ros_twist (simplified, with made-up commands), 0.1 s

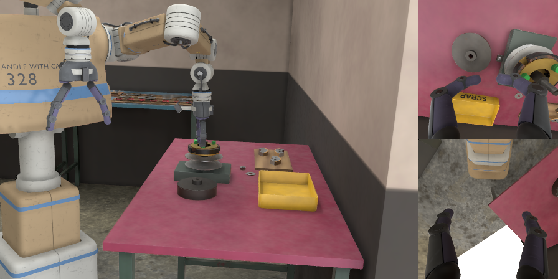R 284 7 280, 0 0 -100, 0 100 0, 126, tips 0 -74 146, 0 74 147. L 213 450 141, 1 0 -100, -84 55 0, 26, tips 0 22 129, 0 -20 129. Base. Camera 1329 -482 513, -73 64 -23, 65 76 3

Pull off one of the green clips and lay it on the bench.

right_twist: {linear: {x: 0.000, y: 0.000, z: 0.000}, angular: {x: 0.00, y: 0.00, z: 0.00}}
right_gripper: {position: 0.126}
right_thumb: {thumb_x: 0.000, thumb_y: 0.000, thumb_z: 0.000}
right_index: {index_x: 0.000, index_y: 0.000, index_z: 0.000}
left_twist: {linear: {x: -0.171, y: 0.178, z: 0.116}, angular: {x: 0.00, y: 0.00, z: 0.00}}
left_gripper: {position: 0.018}
left_thumb: {thumb_x: 0.000, thumb_y: 0.000, thumb_z: 0.000}
left_index: {index_x: 0.000, index_y: 0.000, index_z: 0.000}
cmd_vel: {linear: {x: 0.000, y: 0.000}, angular: {z: 0.00}}
